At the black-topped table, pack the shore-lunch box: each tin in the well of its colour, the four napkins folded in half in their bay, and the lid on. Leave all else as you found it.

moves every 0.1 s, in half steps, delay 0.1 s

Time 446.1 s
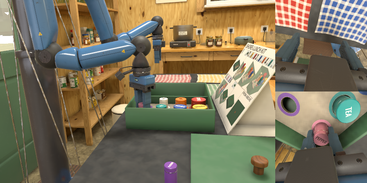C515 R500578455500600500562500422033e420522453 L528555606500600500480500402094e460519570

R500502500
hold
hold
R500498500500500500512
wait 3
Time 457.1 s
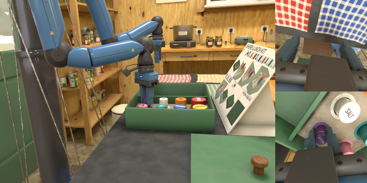C515 R505579477500600500562500422027e428522455 L528555606500600500480500402094e460519569

R500500500500500500518
hold
hold
R500498500
hold
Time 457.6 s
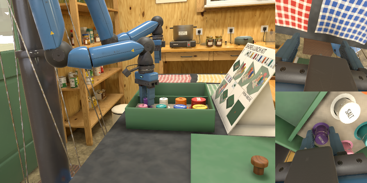C515 R505579477500600500562500422044e428522455 L528555606500600500480500402094e460519569

hold
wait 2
R498494499 L500494500
R498482499e498482499 L500482500e500482500
R500466500e500464500 L500464500e500464500
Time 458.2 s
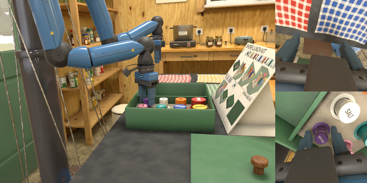C515 R505579477500600500562500422045e428522455 L528555606500600500480500402094e460519570

R500454500e500456500 L500454500e500456500
R498454499e500458500 L498454499e500458500
R498458499e500460500 L498458499e500460500
R500472500e500462500 L500472500e498464499
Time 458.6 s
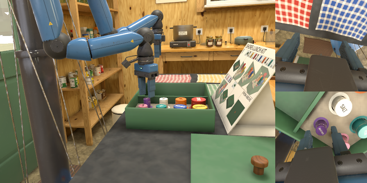C515 R505569477500600500562500422045e428513455 L528546606500600500480500402094e460511570

R500488500 L500488500
hold
hold
hold
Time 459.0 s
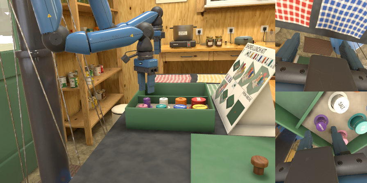C515 R505566477500600500562500422045e428508455 L527542606500600500480500402094e460506569

hold
hold
B500504498
B500511495
B500520492
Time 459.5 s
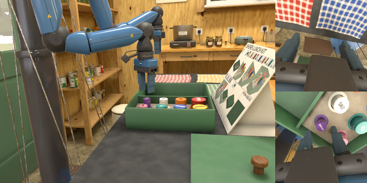C515 R505566477500600500562500422045e428508456 L528542606500600500480500402094e460506570

B500528490
B500534488
B500539485
B500544483
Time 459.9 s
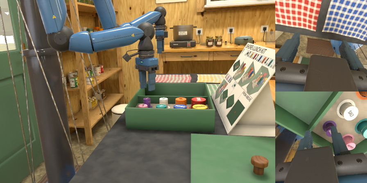C515 R506566487500600500559500420045e428508466 L534542615500600500477500403094e464506579

B500548482
B500550481
B500552480
B500553480
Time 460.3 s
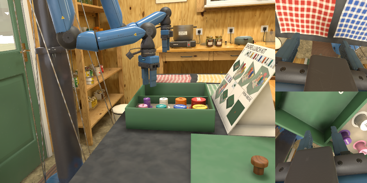C515 R509566502500600500555500416045e430508486 L544542629500600500471500404094e472506597

B500552480
B500550481
B500547482
B501543483
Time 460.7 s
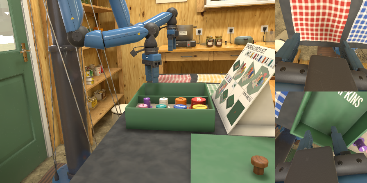C515 R513566519500600500549500413045e433508508 L556542643500600500465500406094e482506616

B501537485
B500532488
B499525490
B500518493
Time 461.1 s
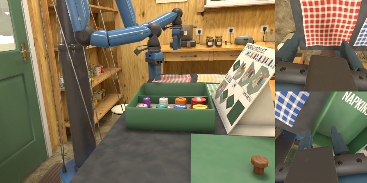C515 R517566530500600500546500411045e437508523 L565542652500600500461500408094e491506629

B500511496
hold
hold
hold
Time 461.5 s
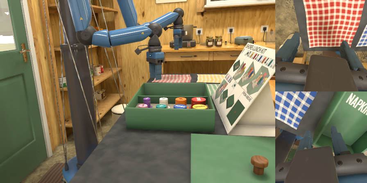C515 R518566533500600500545500411045e438508528 L567542655500600500460500408094e494506633

hold
hold
hold
R503500505500496500500 L497506491500508500460
